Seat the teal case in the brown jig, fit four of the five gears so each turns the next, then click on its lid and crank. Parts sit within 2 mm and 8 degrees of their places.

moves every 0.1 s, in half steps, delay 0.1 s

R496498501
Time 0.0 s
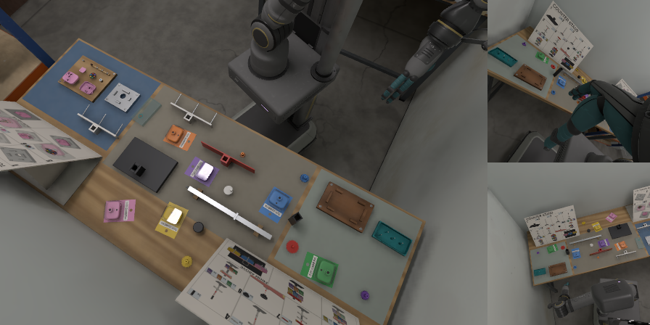C572 R591640344500600500424500435080t513490603i518589604m503590605e538602396

Rm500499500
Ri498500500m500484499
Ri496500500m500463488
Ri496500500m501453468
Ri497500500m502465463
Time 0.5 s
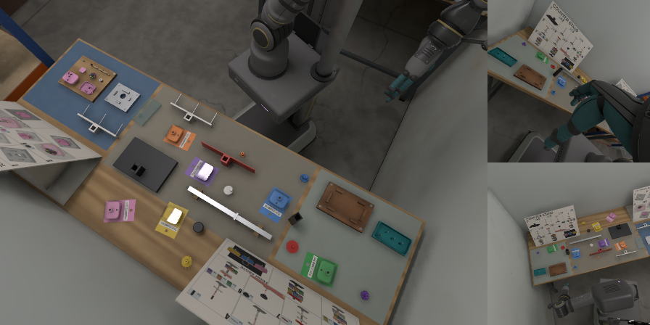C572 R591640344500600500424500435072t513490603i515589604m503561599e538602396

Rm501485474
hold
Rm500499495
Rm500500496
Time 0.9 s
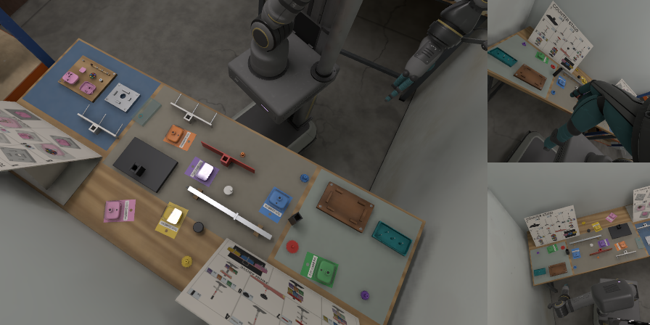C572 R591640344500600500424500435060t513490603i513589604m505537566e538602396

hold
Re497502490
hold
Re492502481
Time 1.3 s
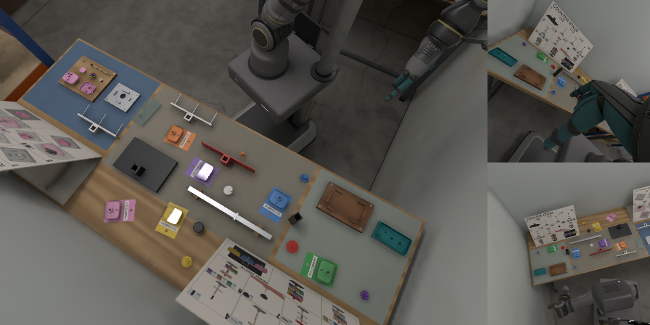C572 R591640344500600500424500435061t513489603i513589604m505537563e538602396

hold
hold
hold
hold
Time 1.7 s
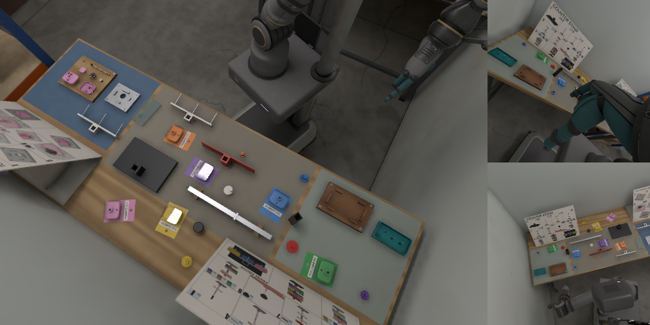C572 R591640344500600500424500435061t513489603i513589604m505537563e537602394

hold
B495503500
B486510500
R502500501 B475519501
B465527501
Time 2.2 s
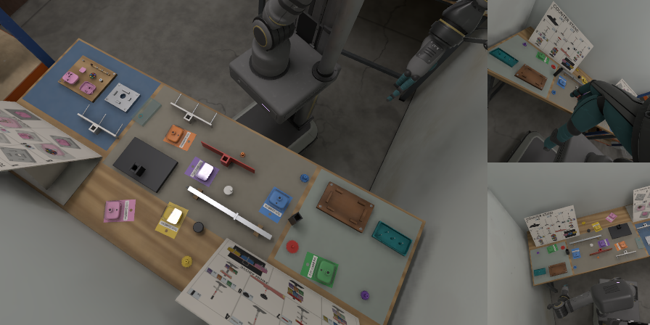C572 R593640344500600500424500435061t513489603i513589604m505537563e540602394

B458532501
B453535501
B452536501
B454535501
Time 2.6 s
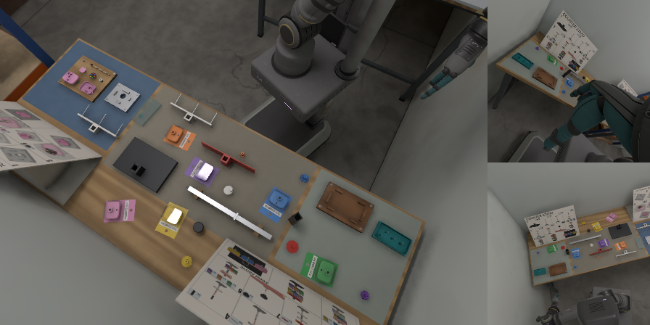C572 R616640345500600500424500435061t513489603i513589604m505537563e562602395

R496498499 B458531501
B466525501
B476518500
B488510500
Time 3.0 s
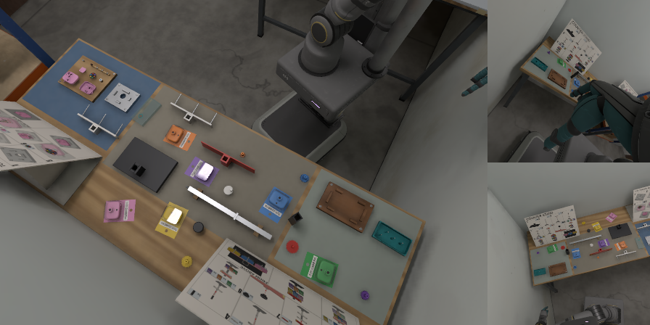C572 R639640347500600500424500435061t513489603i513589604m505537563e585602397

hold
hold
hold
hold
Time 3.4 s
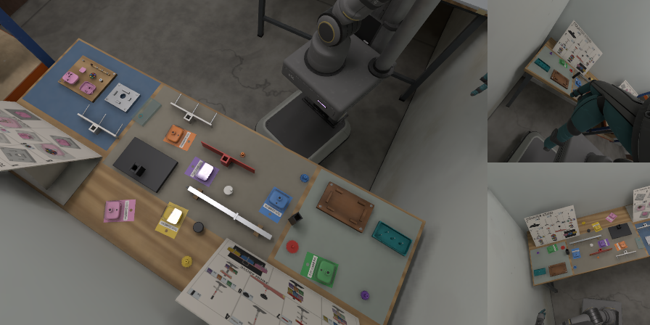C572 R642640347500600500424500435061t513489603i513589604m505537563e588602397

hold
hold
hold
R499506490501498498500
R500524465507496494500
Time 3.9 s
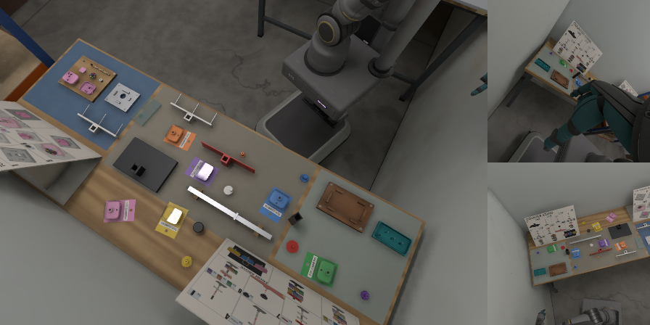C572 R643640347500600500424500435061t513489603i513589604m505537563e589602397

R498548430512492486500e503510476
R494570391516486478500e503514468
R484586357514482471500e500518458
R466596324508480464500e497522449
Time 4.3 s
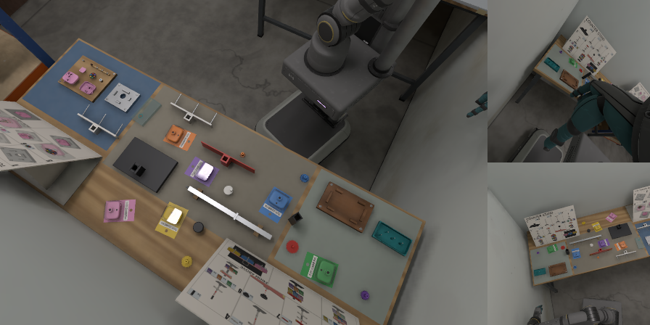C572 R643649334508599508428511431061t513489603i513589604m505537563e589604393

R442596300497482461500e491524442
R412588284484484461500e487526441
R382572283469486467500e483528443
R358552292460490477500e478528448
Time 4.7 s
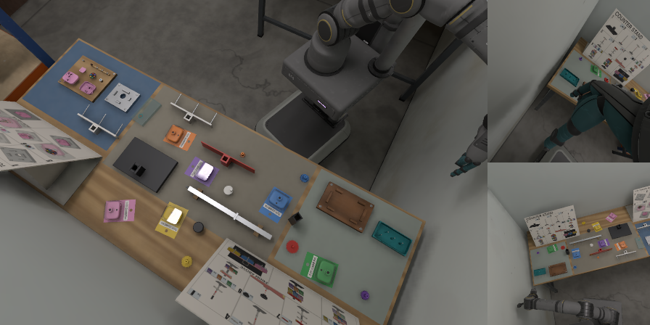C572 R634665301528596509440525424061t513489603i513589604m505537563e589608383

R345530317452494487500e476526455
R348514349453496495500e479522465
R369502389460498499500e484516474
R405498428471500502500
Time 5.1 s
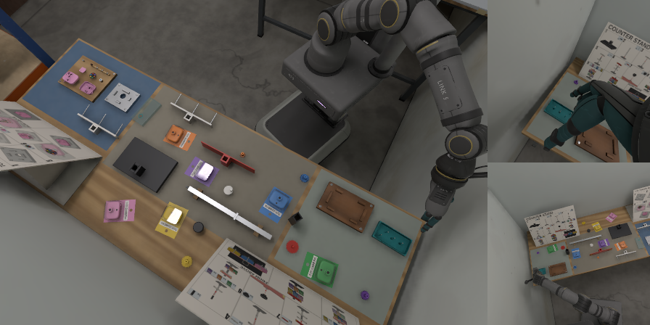C572 R610671270535593487445509417060t513489603i513589604m505537563e585613375

R447496462
R476498484
R493498496496500501500
hold
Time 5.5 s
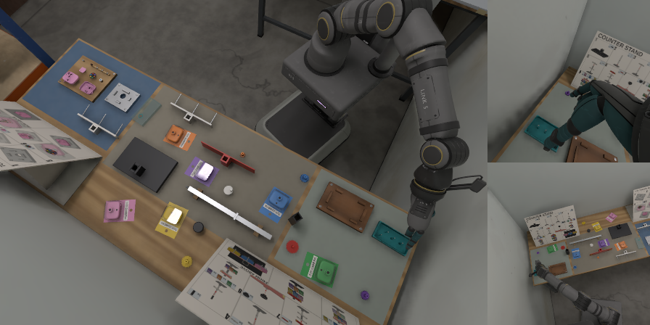C572 R600671263534592479445501417060t513489603i513589604m505537563e583615372

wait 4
R496498501
hold
hold
hold
R499520502t500501500i500499500
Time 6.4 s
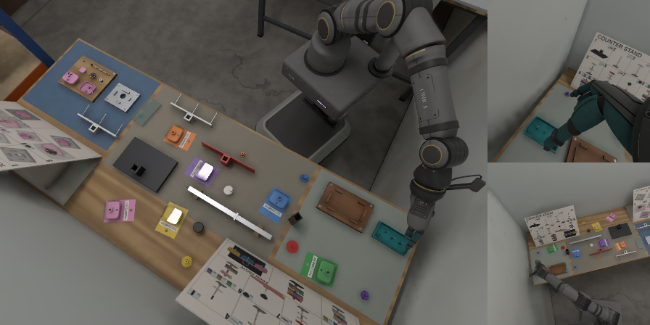C572 R600670263534592478445500417060t513489603i513589604m505537563e583614373

R499544502t500505501i500496501
R498574501t500505501i500494501
R498588501t500506502i500493502
R498584501t500516502i500484502m500500498
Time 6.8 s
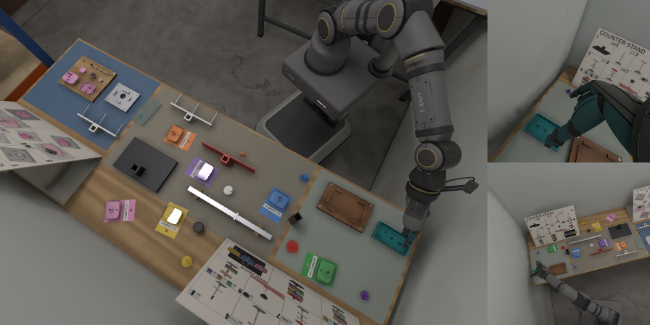C572 R600677263534592478445500417055t513493604i513585605m505537563e584616372

R496568501t500503501i500497501m500500499
R498542501t500511501i500490501m500500498
Rt501520499i501480499m501500497
Rt501527498i502473497
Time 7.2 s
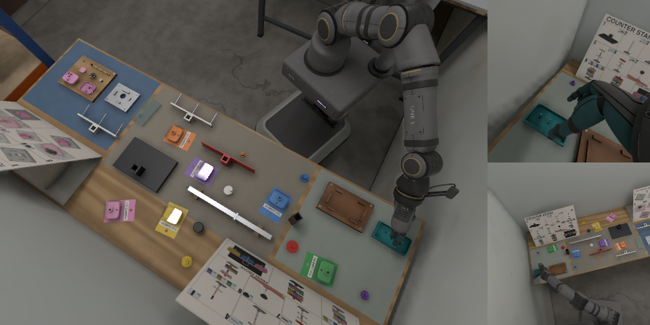C572 R600689263534592478445500417042t513502606i513576607m505537562e586619369

Rt501520497m500500497
Rt499486498i499516499m500500503
Rt499474500i498528501
Rt499475500i498526500
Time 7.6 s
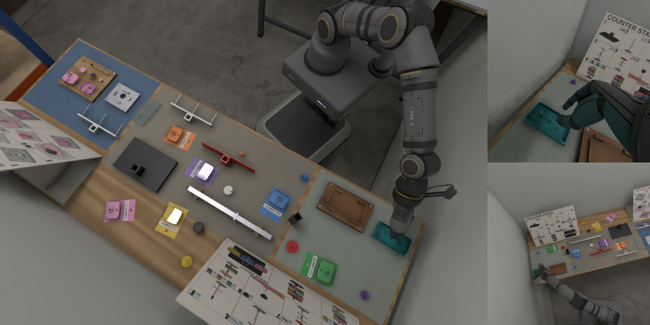C572 R600690263534592478445500417010t514523605i514554605m505537559e586620369

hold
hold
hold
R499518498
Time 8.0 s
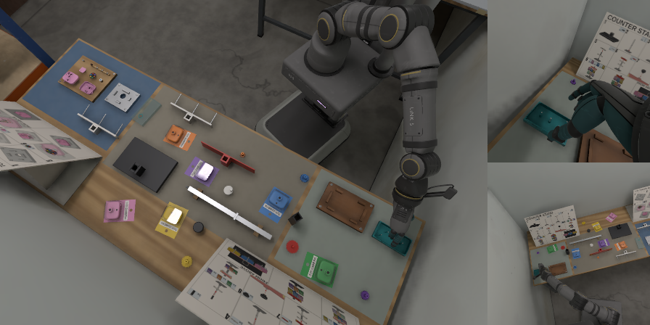C572 R600690263534592478445500417047t513499605i512580605m505537562e586620369

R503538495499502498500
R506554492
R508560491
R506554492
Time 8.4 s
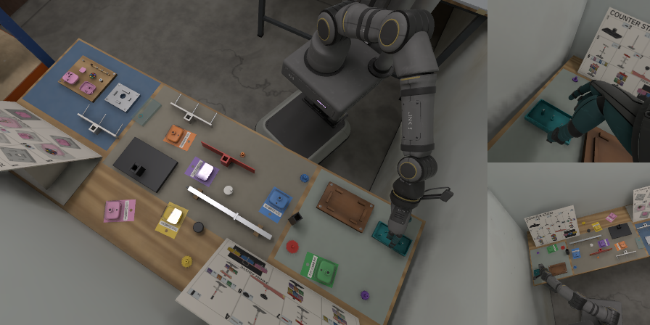C572 R601695262534591478444500417048t513498605i512580605m505537562e588622367

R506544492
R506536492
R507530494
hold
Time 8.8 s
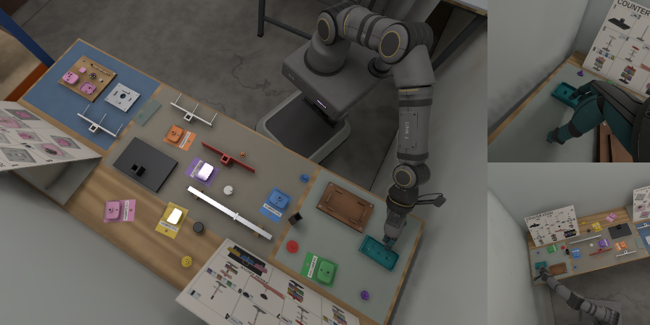C572 R602704260534591477444500417048t513498605i512581605m505537562e590627364

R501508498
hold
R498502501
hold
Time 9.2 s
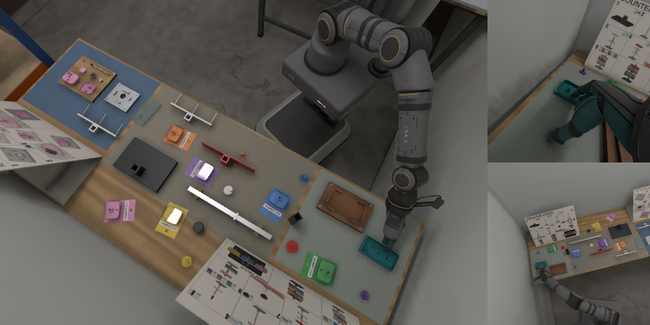C572 R603706260534591477444500417048t513498605i512581605m505537562e590629363

Ri501499501
R493490504
R486472508
R477448513i500499500
R470426519
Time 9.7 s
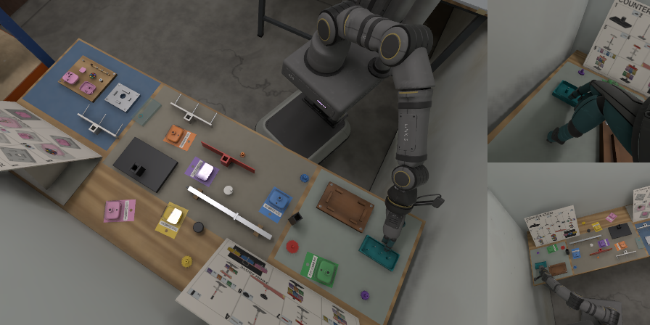C572 R602704260534591477444500417048t513498605i513580606m505537562e590628364

R468422520i499501499
R472430519
R479450515
R488472508
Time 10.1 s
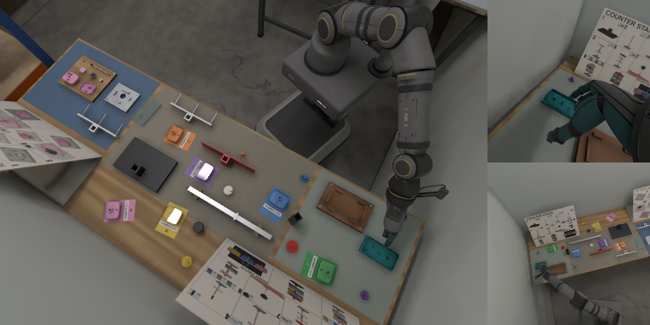C572 R597692263534591477444500417048t513498605i512581605m505537562e586620369

R493488504500500500500
R498496501
hold
hold
R481506485
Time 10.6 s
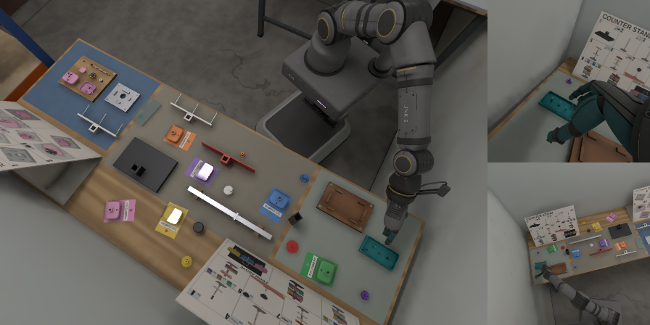C572 R596689264534591477444500417048t513498605i512581605m505537562e584617370

R463512467
R445522448
R437530442
R451542454
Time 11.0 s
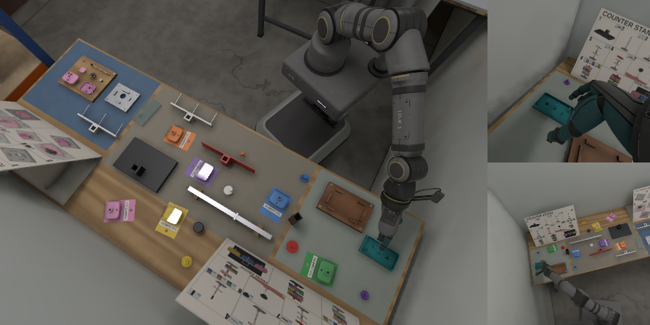C572 R592691259534591477444500417048t513498605i512581605m505537562e582621366

R470548476
R489536493
R496518499
hold
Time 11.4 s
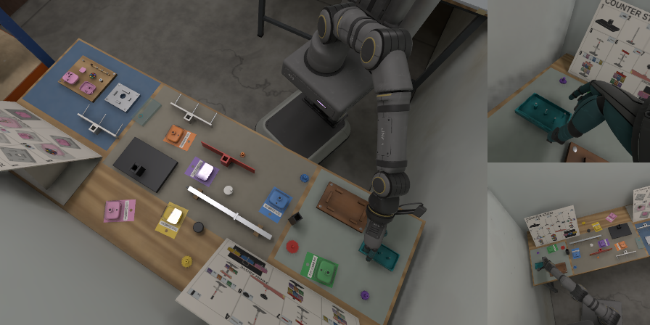C572 R586698253534591477444500417048t513498605i512581605m505537562e578628360

hold
hold
R512508492
R525516484501500502500
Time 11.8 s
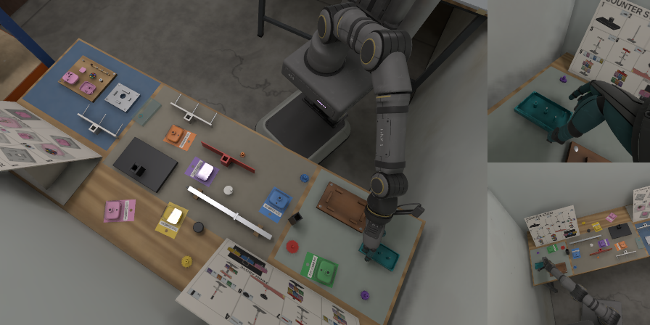C572 R586699253534591477444500417048t513498605i512581605m505537562e578628360

R530524483
R525526484
R520524490
R514524492
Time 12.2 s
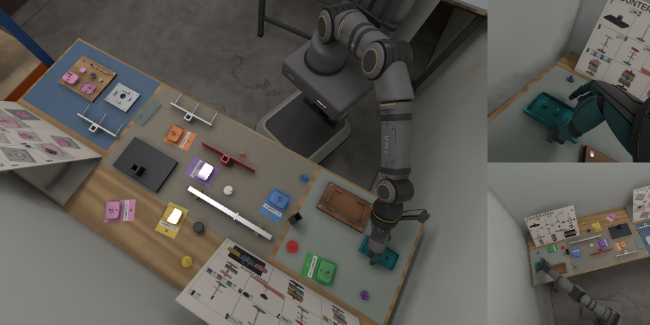C572 R590704250533592478444500417048t513498605i512581605m505537562e580633358

R509516495
hold
hold
hold
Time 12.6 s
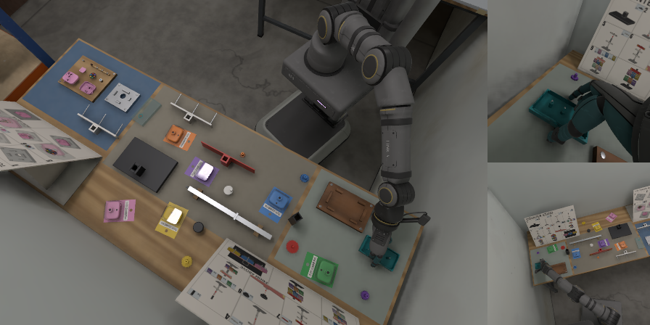C572 R592706249533592477444500417048t513498605i512581605m505537562e582637357

Rt500502500i500496500
Rt500505500i500494500
Ri500494500
Rt500504500i500494500
Rt500504500i500493500
Ri500494500
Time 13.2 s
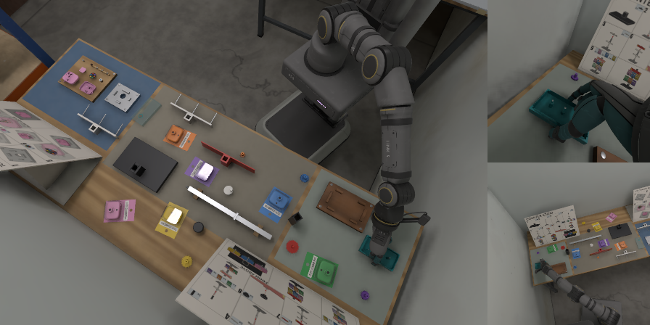C572 R592706249533592477444500417040t513503605i512575605m505537562e582637357

Rt500503500i500494500
Rt500499500i500498500
Rt500506500i501493500m500500499
Rt501513500i502487499m500500497
Rt501518499i502484498
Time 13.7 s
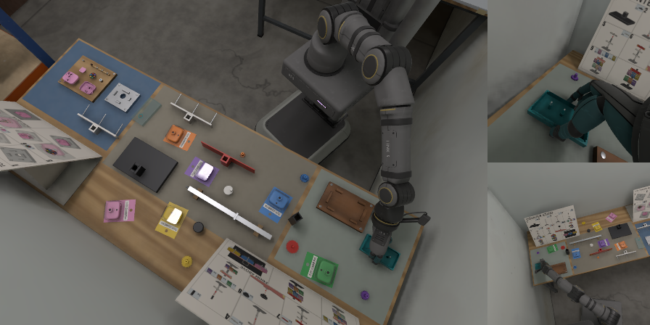C572 R592706249533592477444500417035t513505605i512568605m505537562e582637357

Rt501517499m500500497
Rt501518498i501484497m500500497
hold
Rm500500497
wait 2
R498480501m500500498
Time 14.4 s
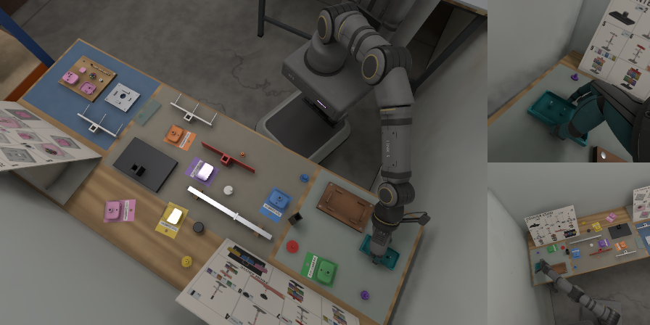C572 R592706249533592477444500417033t513506605i513567605m506537555e582637357

R498458501
R498436501
R495426506
R481430529
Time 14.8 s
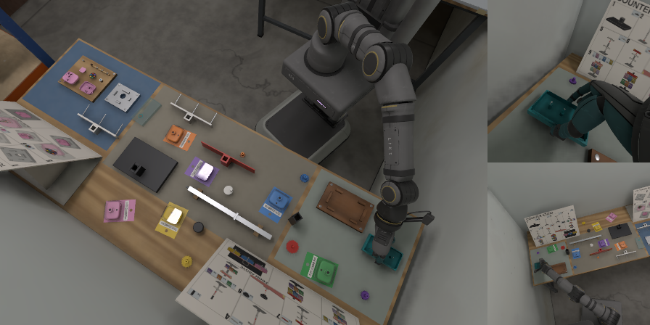C572 R592701249533592477444500417033t513506604i513567605m506537554e581634358

R462442555500498500500
R447462581m500501499
R439482596502496499500
R435494603502496501500
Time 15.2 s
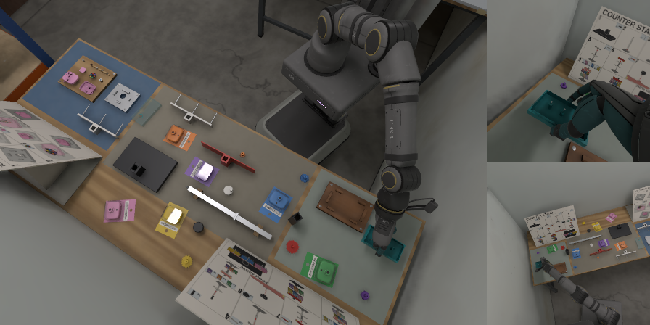C572 R587691257533591477445499417033t513506604i513567605m506537553e579622364

R435500605502496501500
R435502603502496501500
R441508595
R457524567
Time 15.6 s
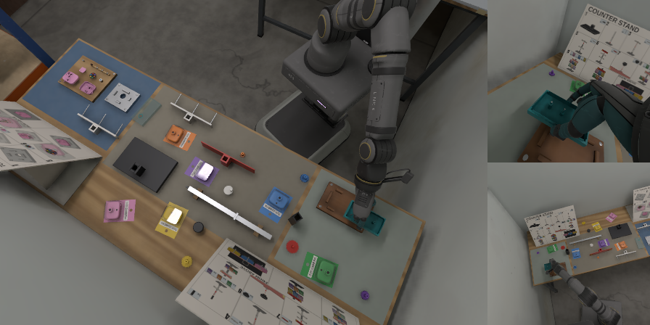C572 R576690274533592478446499416033t513506604i513567605m506538553e573609376

R476538539502498499500
R490536516
hold
hold
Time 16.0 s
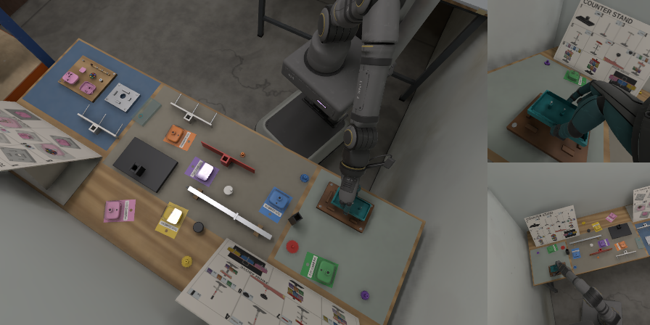C572 R571695283534592479447500415033t513506604i513567605m506538553e569607380

hold
hold
R498506501
R499516498
R499522498498498501500
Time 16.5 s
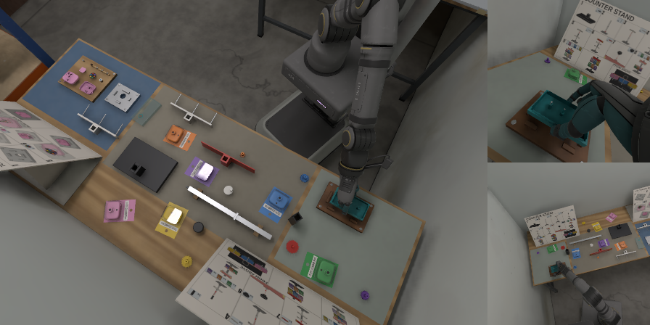C572 R571696283534592480448500415033t513506604i513567605m506538553e569607379

R499522498
R498516501
R498510501
R498510501
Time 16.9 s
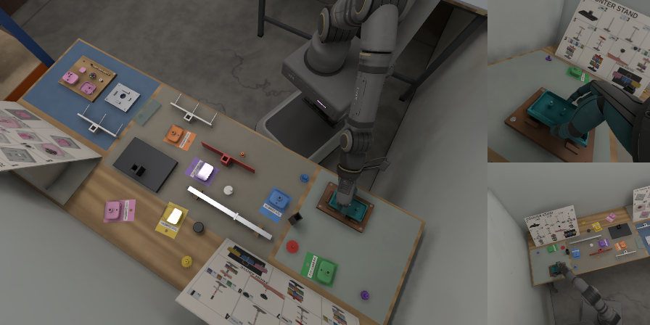C572 R571700283534592479448499414033t513506604i513567605m506538553e570609377

R498512501
R498514501
R498514501
R498510501
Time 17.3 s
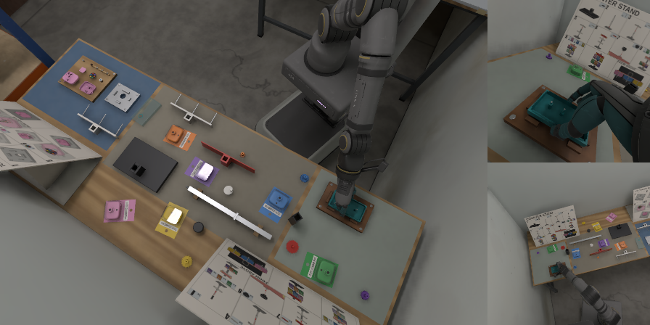C572 R571702282534592479448499414033t513506604i513567605m506538553e570610376

hold
Rt502517499
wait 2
R499502502t501509500i501492499
Rt499500500i500501500
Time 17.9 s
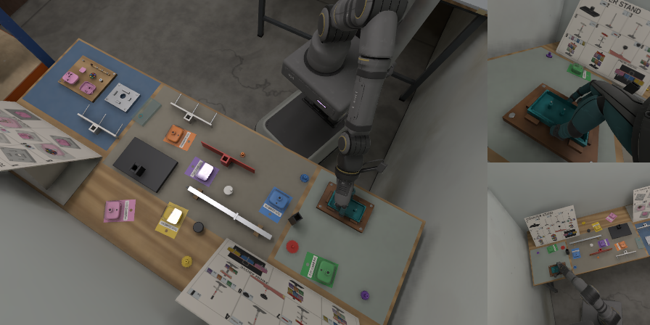C572 R571703283534592479448499414035t514505605i513568605m506538553e570610375

Rt500499500
Rt500498500i500501500
Rt500498500i500501500
Rt499497500i500502500
Rt499492500i500510500m500499504
Rt499491499i500509500m500500505
Rt498492499i500506500m500500505
Rm500500505
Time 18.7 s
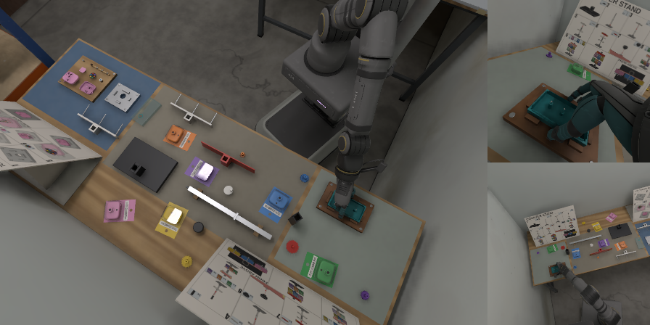C572 R571704283534592479448500414046t514499605i513577605m506537556e570610375

R498492501m500499504
R498476501m500499503
R496460501t500503500m500500502
R491450505t501506501i500496500
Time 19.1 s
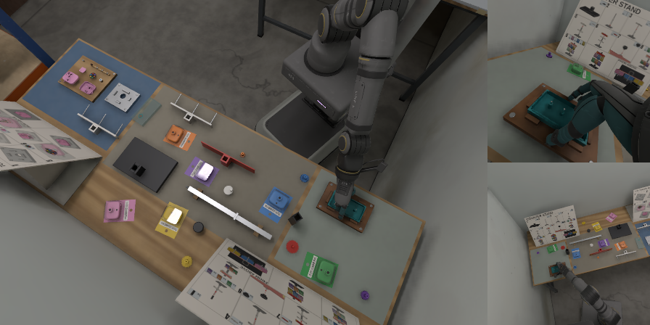C572 R571703283534592479448499414051t512494604i513579605m506537561e570610376

R488448508t501511502i500491501m500500499
R484450509t500503500i500501500m500500501
R486460508m500500501
hold
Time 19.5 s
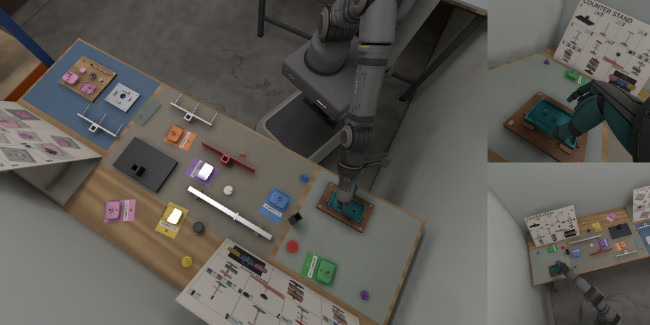C572 R570694284533592479448499414040t513502605i513574606m506537562e568606380

Rt500499500
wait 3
Rt500497500i500503500
Rt500494500i500506500
Rt500491499i500506499
Rt500492499i500507499
